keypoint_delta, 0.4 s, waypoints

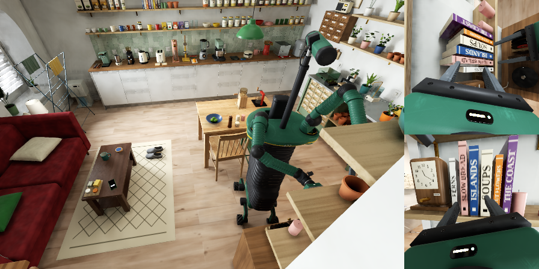R 717 982 526, 29 -17 -94, -95 -21 -25, 70. L 787 816 551, -28 58 -76, 11 81 58, 64. Base. Camera 2263, 0 66 75, 100 1 0

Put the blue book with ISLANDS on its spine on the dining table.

R528483475466394516458431535 L441507480510482472506471491 B500500500
